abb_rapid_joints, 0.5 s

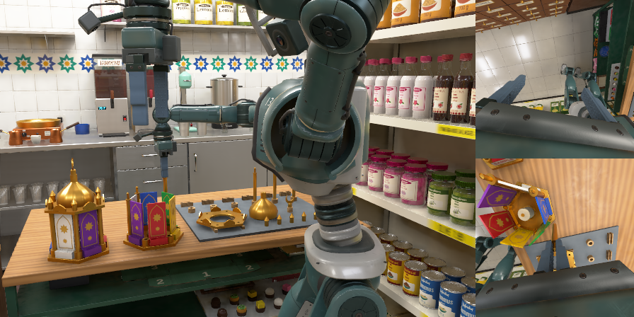R joints 77 64 -76 80 84 -92 -8, 493 -439 205, -1 0 -100, 40 -92 0, 7. L joints 9 124 20 109 133 -102 28, 306 359 484, 0 0 -100, 0 -100 0, 110. Torso joints 440. Base. Camera 127 1002 538, 7 -98 -19, -100 -7 -1
T_ROB_R: MoveAbsJ [77.4,64.1,-75.9,80.4,84.2,-92.4,-7.9], vmax, fine, tool0;
T_ROB_R: g_MoveTo 6.8;
T_ROB_L: MoveAbsJ [8.8,124.4,19.6,109.5,132.9,-102.0,27.7], vmax, fine, tool0;
T_ROB_L: g_MoveTo 110.0;
Set_torso [439.6];
Set_base [0.0,0.0,0.0];

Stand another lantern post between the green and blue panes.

T_ROB_R: MoveAbsJ [76.9,60.9,-76.0,78.2,83.3,-91.6,-6.9], vmax, fine, tool0;
T_ROB_R: g_MoveTo 0.0;
T_ROB_L: MoveAbsJ [8.9,124.3,19.6,109.4,132.9,-102.0,27.7], vmax, fine, tool0;
Set_base [-0.2,-0.3,0.0];
